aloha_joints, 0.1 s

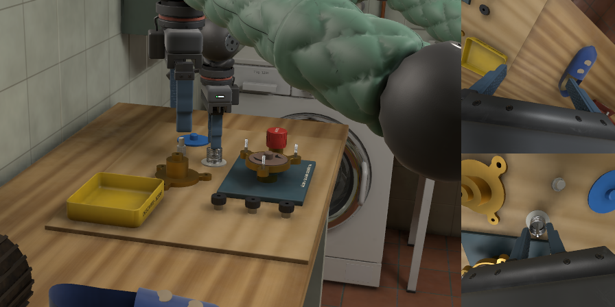R joints -40 111 36 114 101 -78 -145, 657 -488 59, 0 0 -100, 2 -100 0, 30. L joints 107 21 -87 92 -74 98 -108, 764 -57 248, 0 0 -100, 0 100 0, 110. Torso joints 563. Camera 854 987 553, -15 -93 -33, -99 14 4
[1.862, 0.372, -1.525, 1.600, -1.300, 1.709, -1.889, 1.00, -0.704, 1.930, 0.622, 1.997, 1.767, -1.353, -2.532, 0.28, 0.563]

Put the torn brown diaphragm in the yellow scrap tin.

[1.862, 0.372, -1.525, 1.600, -1.300, 1.709, -1.889, 1.00, -0.704, 1.930, 0.622, 1.997, 1.767, -1.353, -2.532, 0.28, 0.563]
